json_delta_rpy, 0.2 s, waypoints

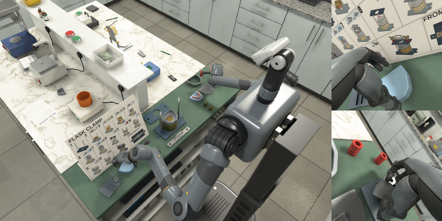R 548 -466 926, -8 -10 -99, 48 -87 5, 24, tips 17 19 108, 26 74 109, 6 44 71, -13 41 63. L 462 414 953, 1 1 -100, -88 -48 -1, 81, tips 16 3 124, 28 -95 125, 6 -95 125, -17 -95 121. Base. Camera -144 700 2180, 46 -44 -78, -69 -72 0

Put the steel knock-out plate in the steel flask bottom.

{"right": {"position": {"x": -0.9, "y": -2.2, "z": 1.0}, "rotation": {"roll": 0.7, "pitch": -0.8, "yaw": -17.1}, "grip": 0.09, "thumb": {"thumb_x": 1.2, "thumb_y": 3.9, "thumb_z": -1.1}, "index": {"index_x": 0.0, "index_y": -3.8, "index_z": -1.2}, "middle": {"middle_x": 0.0, "middle_y": 0.0, "middle_z": -0.6}, "ring": {"ring_x": 0.0, "ring_y": 0.0, "ring_z": 0.1}}, "left": {"position": {"x": 0.1, "y": 0.2, "z": -0.3}, "thumb": {"thumb_x": 0.1, "thumb_y": -0.5, "thumb_z": 0.0}, "index": {"index_x": 0.0, "index_y": -0.2, "index_z": 0.0}, "middle": {"middle_x": 0.0, "middle_y": -0.5, "middle_z": 0.0}, "ring": {"ring_x": 0.0, "ring_y": 0.3, "ring_z": -0.1}}}
